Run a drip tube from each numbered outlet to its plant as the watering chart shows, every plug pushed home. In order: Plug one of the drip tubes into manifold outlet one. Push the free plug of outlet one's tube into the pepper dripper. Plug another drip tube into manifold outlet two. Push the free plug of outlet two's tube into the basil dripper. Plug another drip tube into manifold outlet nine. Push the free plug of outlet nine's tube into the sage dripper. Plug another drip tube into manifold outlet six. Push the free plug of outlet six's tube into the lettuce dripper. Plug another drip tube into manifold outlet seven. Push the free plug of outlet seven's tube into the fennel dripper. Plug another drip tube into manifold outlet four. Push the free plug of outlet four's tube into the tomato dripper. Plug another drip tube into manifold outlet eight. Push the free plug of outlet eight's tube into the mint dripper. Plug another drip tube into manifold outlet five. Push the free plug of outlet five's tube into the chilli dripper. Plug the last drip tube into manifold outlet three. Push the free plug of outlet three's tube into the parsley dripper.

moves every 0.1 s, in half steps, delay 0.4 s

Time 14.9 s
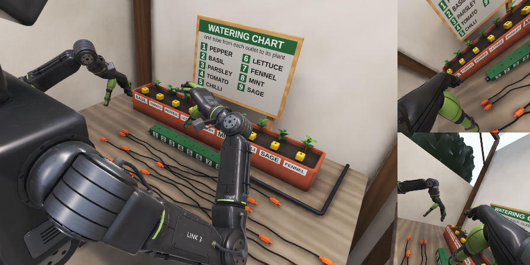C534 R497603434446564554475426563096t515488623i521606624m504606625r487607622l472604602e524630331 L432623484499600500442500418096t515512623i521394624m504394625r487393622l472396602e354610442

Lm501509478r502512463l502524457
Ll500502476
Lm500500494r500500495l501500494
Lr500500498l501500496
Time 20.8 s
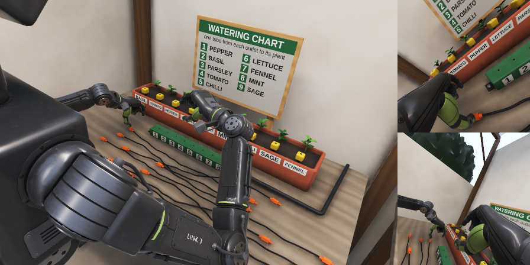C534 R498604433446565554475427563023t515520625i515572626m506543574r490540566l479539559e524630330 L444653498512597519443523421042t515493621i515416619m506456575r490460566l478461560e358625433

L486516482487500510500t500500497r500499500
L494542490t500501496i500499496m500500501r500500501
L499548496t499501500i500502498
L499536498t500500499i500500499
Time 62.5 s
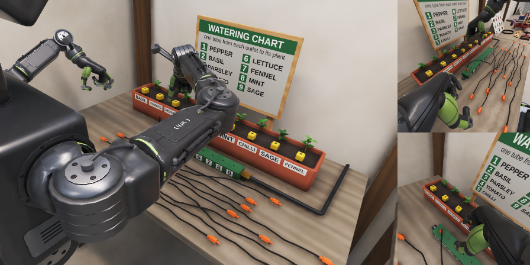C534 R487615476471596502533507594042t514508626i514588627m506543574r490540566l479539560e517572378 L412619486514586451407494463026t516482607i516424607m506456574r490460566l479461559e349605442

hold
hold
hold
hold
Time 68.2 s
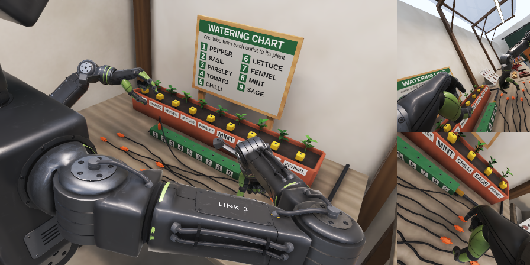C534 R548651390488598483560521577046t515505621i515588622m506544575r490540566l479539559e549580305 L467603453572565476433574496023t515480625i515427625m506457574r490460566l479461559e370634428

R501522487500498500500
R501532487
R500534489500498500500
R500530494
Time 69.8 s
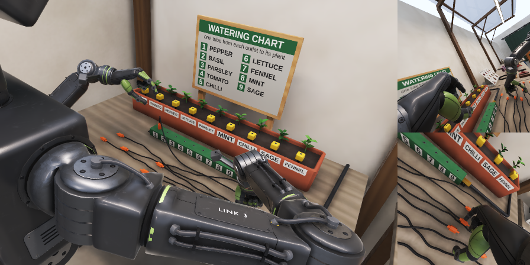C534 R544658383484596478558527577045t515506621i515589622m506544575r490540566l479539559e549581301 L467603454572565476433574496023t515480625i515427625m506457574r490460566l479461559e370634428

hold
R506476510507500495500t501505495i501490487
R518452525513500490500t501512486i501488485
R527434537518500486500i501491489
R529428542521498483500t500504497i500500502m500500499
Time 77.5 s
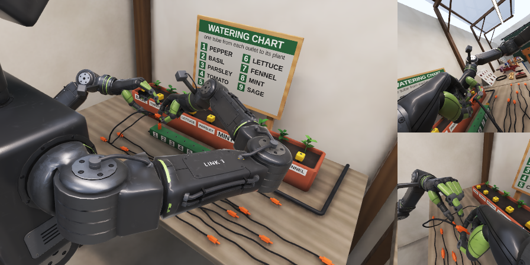C534 R478617436436575481474502597002t518534606i518557608m506545563r490543556l478541551e540585350 L470606440572565476433574496023t515480625i515427625m506457574r490460566l479461559e369638422

hold
hold
hold
hold
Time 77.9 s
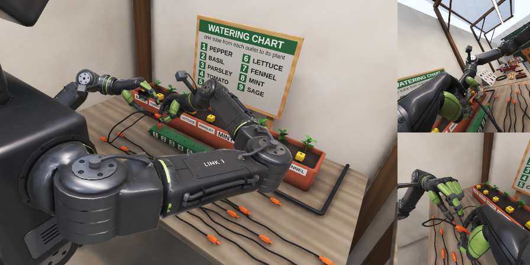C534 R478617436436575481474502597002t518534606i518557608m506545563r490543556l478541551e540585350 L470606440572565476433574496023t515480625i515427625m506457574r490460566l479461559e369638422

hold
hold
L507506491497494497500t500494500i500505500
L513516484493488492500
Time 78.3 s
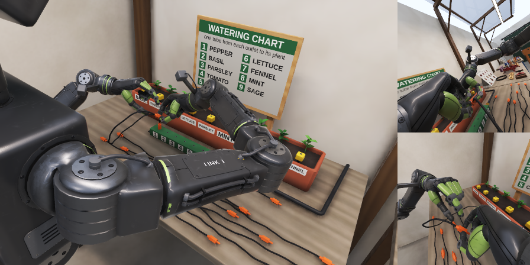C534 R478617436436575481474502597002t518534606i518557608m506545563r490543556l478541551e540585350 L470606440572565476433574496023t515480625i515427625m506457574r490460566l479461559e369638422

L518520480487484490500
L519520484487482488500t500495500i500505500
L515516490487484490500t500498499i500503499
L509510496491486493500t500493498i500507498m500500498r500500498l500499499
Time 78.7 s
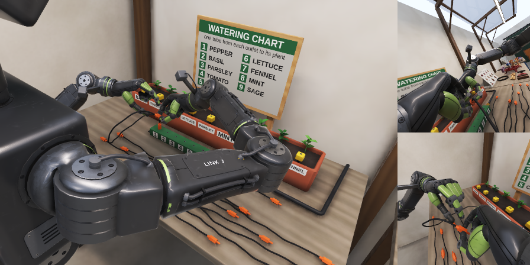C534 R478617436436575481474502597002t518534606i518557608m506545563r490543556l478541551e540585350 L472608439575562477435575491017t515476625i516430625m507457574r490460566l479461559e369641418

L504502499496492495500t500498500i500502500m499500500r500501500l500499500
Lt500494499i500506499m500500498r500500499l500500499
L499498498t500491498i501509498m500500497r500500497l500500497
Lt501488497i502512497r500500497l501500497
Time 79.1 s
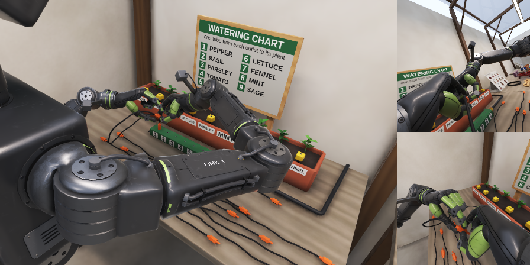C534 R478617436436575481474502597002t518534606i518557608m506545563r490543556l478541551e540585350 L475611437582555481442578477010t516471624i516435624m507456574r490460566l479461559e370646408

Rt499504497i502491495 Lt499504501i499495501m500500502r500500502l500500502
Lt500506501i499492502m500500502r500500502l500500502
Lt500502500i499496501m500500503r500500503l500500503
Lt501491498i501508498m500500499r500500499l500500499
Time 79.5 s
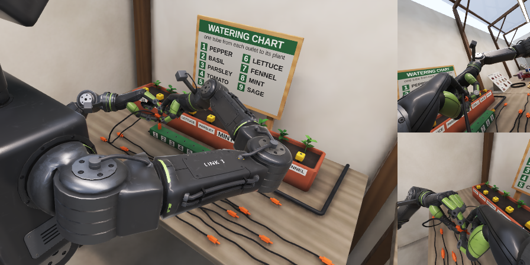C534 R478617436436575481474502597002t518534606i518557608m506545563r490543556l478541551e540585350 L476612437582554482443579476002t515466623i516442623m506457571r490460563l479461556e370647407

Lt501482495i502517495m500500497r500500497l501500497
Lt500502501i500502501m500500501r500500501l500500501
Lt500501500i500496501r500500502
Lt501493498i501504498m500500501r500499500l500500501
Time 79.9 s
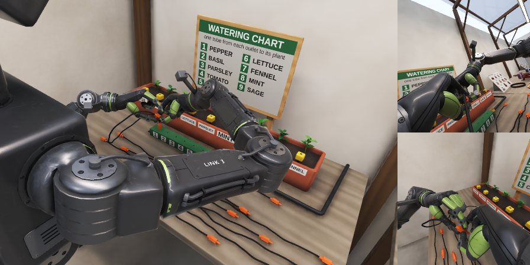C534 R478617436436575481474502597002t517534606i519557608m506545563r490543556l478541551e540585350 L476612437582554482443579476006t515469624i516438625m506457573r490460566l479461559e370647407

Lt501484495i502512495m500500497r500500497l501500497
Lt501482494i502515494r500500497l501499497
Lm500500497r500500497l501499497
Lm500500497r500500497l501500498
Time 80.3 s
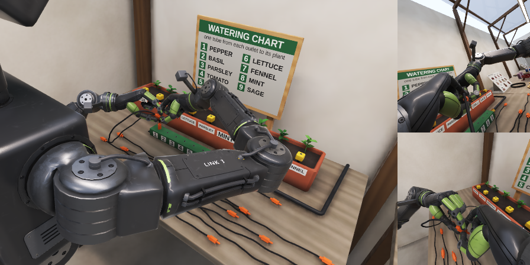C534 R478617436436575481474502597002t517534606i519557608m506545563r490543556l478541551e540585350 L476612437582554482443579476003t515467624i516441624m507457574r490460566l478461559e370647407

Lt502483494m500500497l500500498
Lm500500497r500500497l500500498
Lm500500497l500500498
hold
Lm500500497r500499498l500499498
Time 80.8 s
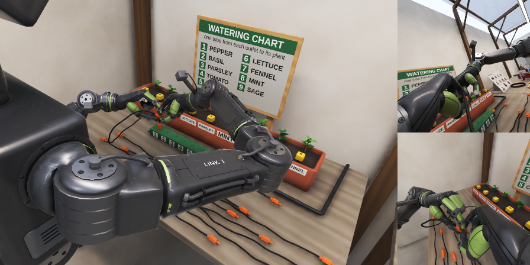C534 R478617436436575481474502597002t517534606i519557608m506545563r490543556l478541551e540585350 L476612437582554482443579476001t515466623i516443623m507456569r490460561l479460555e370647407

Rt500503499i501493497
Rt500501500i500498499
Rt500499500i500501500 Lm500499498r499499499l500499499
Rt500496501i500503500
Rt500494501i500505500
Rt499484500i498519499m500499505r500498504l500500503 Lr500499499
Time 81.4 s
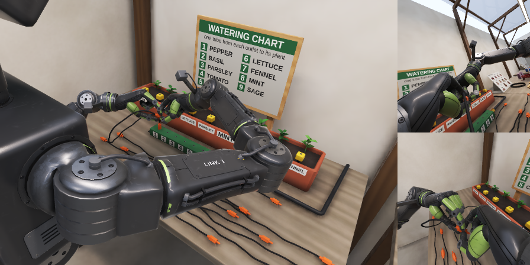C534 R478617436436575481474502597002t517534606i519557608m506545563r490543556l478541551e540585350 L476612437582554482443579476001t515465623i516443623m507456564r491459557l479459552e370647407

Rt499487501i497519499m500500506r500499504l500499503
R499496498i498512499m500500507r500498507l501498506
Rt500497500i499502500m500500506l500499504
Rm500499505r500500504l500500503
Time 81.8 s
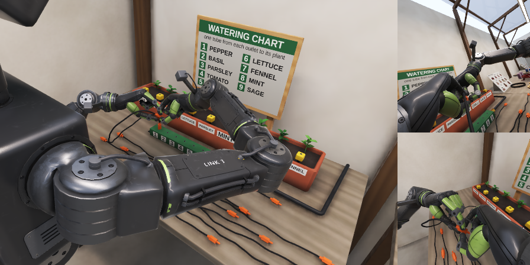C534 R478617436436575481474502597012t517527607i518564608m506544564r490542556l478541551e540585350 L476612437582554482443579476001t515465623i516443624m507455563r490458557l478458551e370647407

Rr500500502l500500502
Rr500500502
R502500499
R509506501r500500502l501500501
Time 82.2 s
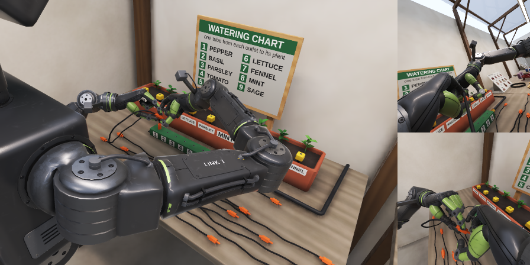C534 R478617436436575481474502597027t516518607i516576608m506543573r490541564l478540557e540585350 L476612437582554482443579476001t515465623i516443624m507455563r490458556l478458551e370647407

R518508502 L498498501498498501500
R530500505 L496496512497496503500
R538492509l500499501 L493492526495494508500
R533486507 L489488549489488515500
R521486505 L484486569485482521500
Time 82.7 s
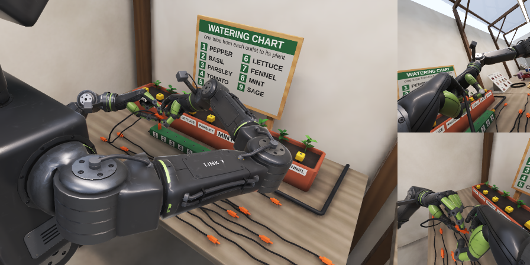C534 R480618436436575481474502597026t516518606i516576608m506543574r490541566l479540559e540586350 L476612437582554482443579476001t515465623i516443624m507455563r490458556l478458551e370647407

R511488502501502497500 L481482578483480524500
R506490498502504495500 L479482583482478524500
R508488493505508490500 L480482585482478524500
R513484489506514483500 L482482586482478526500e523456560
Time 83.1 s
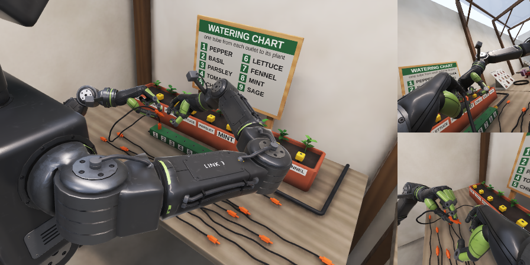C534 R487616438436575481474502597026t516518606i516576608m506543574r490541566l479539560e540585350 L474610445579559484439572467001t515465623i516443624m507455563r490458556l478458551e371643414

R518480486508520477500 L492484585482478526500
R520478486510522475500 L504488582482478526500
R518482486508518477500 L520494580482478526500
R513484490508514482500 L535498579482478526500
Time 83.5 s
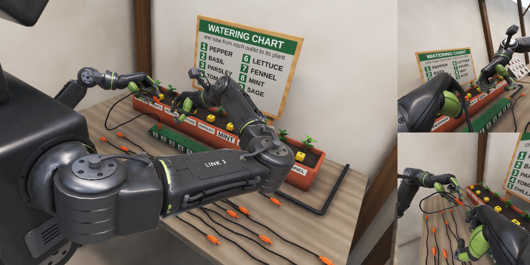C534 R489615438440579486479501598026t516518606i516576608m506543574r490541566l479539560e542581347 L469607465569571487434554447001t515465623i516443624m507455563r490458556l478458551e374635427

R509490495505508490500e505478490 L543500578482478526500e538466526
L546502579484478525500e575430539
L546502579482478526500
R499498496500500500500 L544502575484478525500
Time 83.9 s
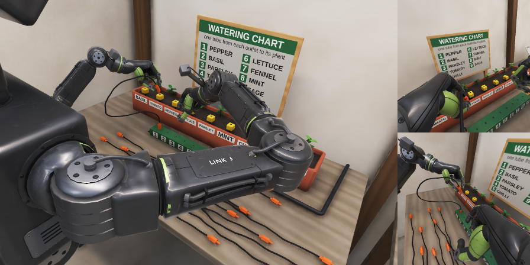C534 R494611436453589499493498600026t516518606i516576608m506543574r490541566l479539560e545573341 L471606483557581486436532430001t515465623i516443624m507455563r490458556l478458551e384623440

L537514561487482522500
L527520543491488516500
L516534524497492508500
L505546509501496502500
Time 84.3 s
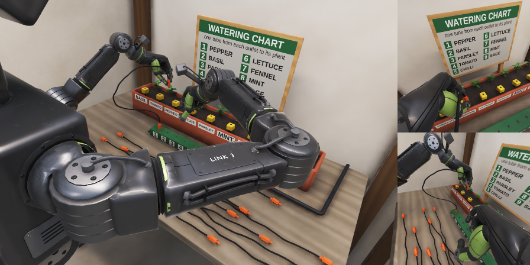C534 R495610436456590501496496600026t516518606i516576608m506543574r490541566l479539560e545571340 L480607501543588482445510417001t515465623i516443624m507455563r490458556l478458551e401606447

L502554499
L499552498
L499544498
L499532498
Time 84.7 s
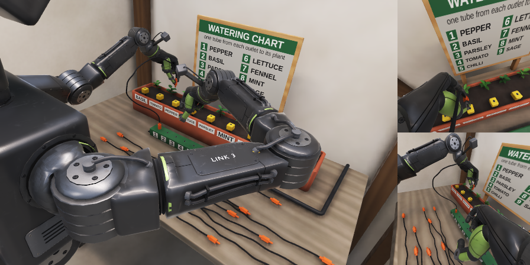C534 R495610436456590501496496600026t516518606i516576608m506543574r490541566l479539560e545571340 L485614510536591479452499412001t515465623i516443624m507455563r490458556l478458551e407600447

L499516496
hold
hold
hold
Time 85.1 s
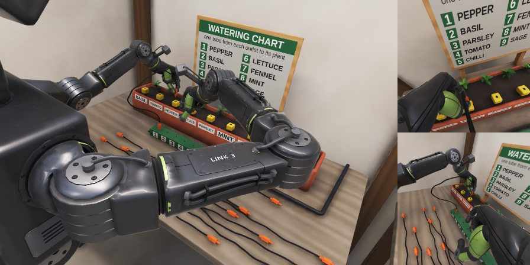C534 R495610436456590501496496600026t516518606i516576608m506543574r490541566l479539560e545571340 L485624510536591479452499412001t515465623i516443624m507455563r490458556l478458551e407605446

L499498498
hold
hold
hold
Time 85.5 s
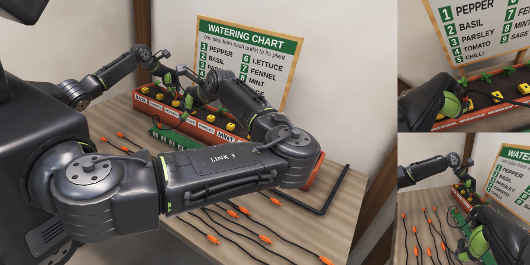C534 R495610436456590501496496600026t516518606i516576608m506543574r490541566l479539560e545571340 L485626510536591479452499412001t515465623i516443624m507455563r490458556l478458551e406605445

hold
hold
hold
hold
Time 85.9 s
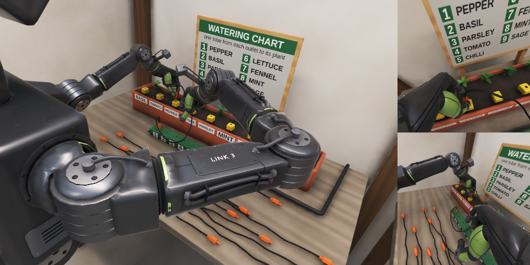C534 R495610436456590501496496600026t516518606i516576608m506543574r490541566l479539560e545571340 L485626510536591479452499412001t515465623i516443624m507455563r490458556l478458551e406605445

hold
hold
hold
hold
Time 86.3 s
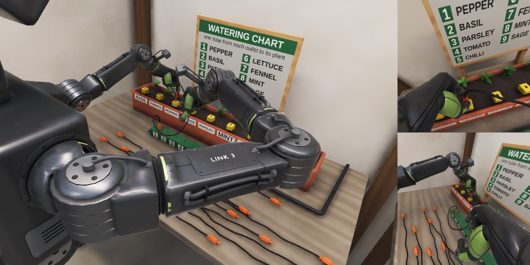C534 R495610436456590501496496600026t516518606i516576608m506543574r490541566l479539560e545571340 L485626510536591479452499412001t515465623i516443624m507455563r490458556l478458551e406605445

hold
hold
L499500498499500496500
L499502498495500493500
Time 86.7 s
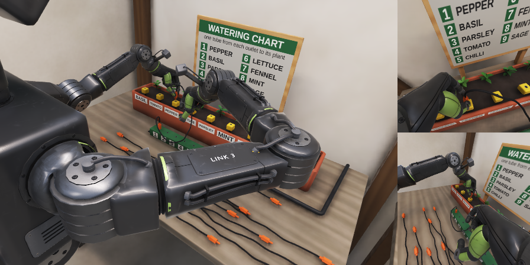C534 R495610436456590501496496600026t516518606i516576608m506543574r490541566l479539560e545571340 L485626510536591479452499412001t515465623i516443624m507455563r490458556l478458551e406605445

L497506497495500491500
L499508496496500491500
L499512498
L499510498
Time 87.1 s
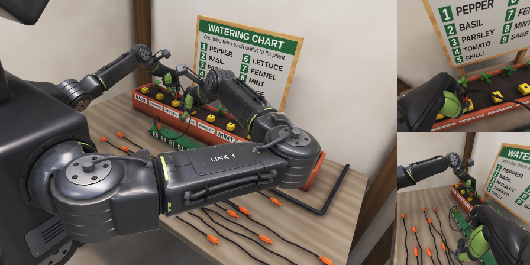C534 R495610436456590501496496600026t516518606i516576608m506543574r490541566l479539560e545571340 L485626510538590479452499412001t515465623i516443624m507455563r490458556l478458551e406606445

L499510496
L499510496
L497510499
L497508499
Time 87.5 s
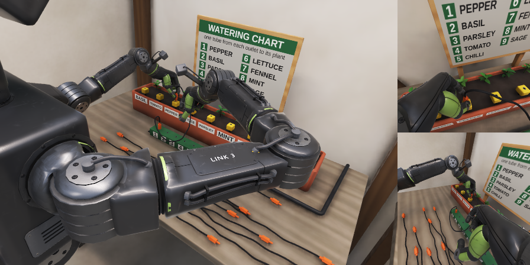C534 R495610436456590501496496600026t516518606i516576608m506543574r490541566l479539560e545571340 L485628510542588477452500412001t516465623i516443624m507455563r490458556l478458551e406608445

hold
hold
hold
hold
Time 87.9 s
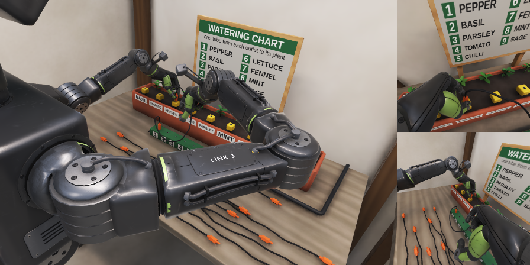C534 R495610436456590501496496600026t516518606i516576608m506543574r490541566l479539560e545571340 L485629510542588477452500412001t516465623i516443624m507455563r490458556l478458551e406608445

hold
hold
L497512497t501476491i504521491r500499500
L496518495t501475490i504522490
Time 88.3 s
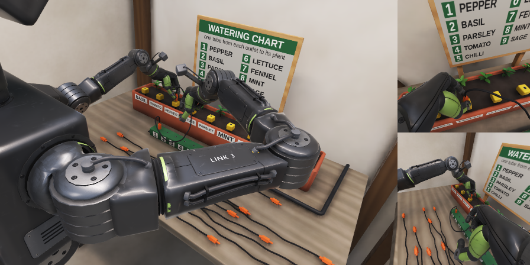C534 R495610436456590501496496600026t516518606i516576608m506543574r490541566l479539560e545571340 L485629510542588477452500412001t516465623i516443624m507455563r490458556l478458551e406608445

L494524496t501475489
L494530496i504523489
L494532496
L494532496
L497520497
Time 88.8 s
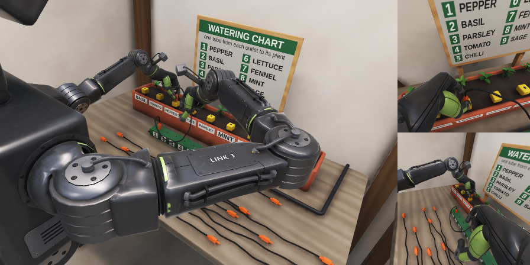C534 R495610436456590501496496600026t516518606i516576608m506543574r490541566l479539560e545571340 L485629510543588477452501412000t516464623i517442624m507455563r490457556l478458551e405609444

L499514498
L499508498
L499502498
L500502500
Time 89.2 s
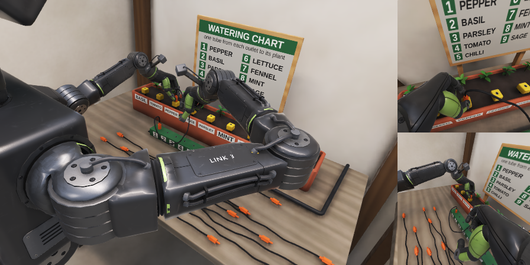C534 R495610436456590501496496600026t516518606i516576608m506543574r490541566l479539560e545571340 L485631510543587477452501412000t516463623i518442624m507455563r490457556l478458551e405610444

L499502498
Lt503475489
L499502498
hold
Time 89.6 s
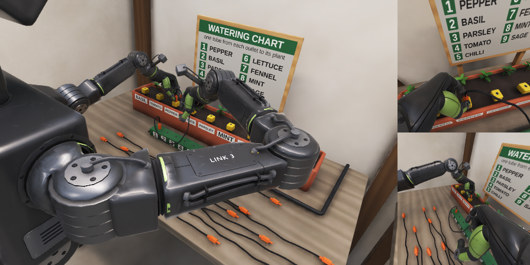C534 R495611436456590501496497600026t516518606i516576608m506543574r490541566l479539560e545571340 L485630510542588477452500412000t515464623i518443624m507455563r490457556l478458551e405609444

Lt503476490i502522490
L499498498t503479492i502520492
L499496498t503480492i502518492
L499494498t503481493i502517493
Lt504482493
Lt502482494i500516493
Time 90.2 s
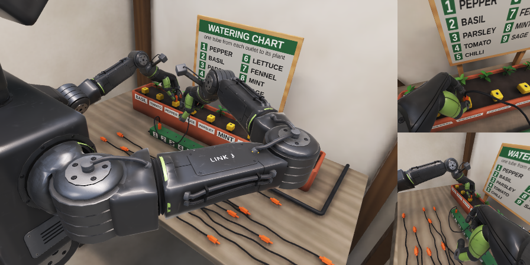C534 R495610436456590501496496600026t516518606i516576608m506543574r490541566l479539560e545571340 L485630510542588477452500412000t515464623i517443624m507455563r490457556l478458551e405609444

Lt504482494i503515494
hold
Lt504483494
hold
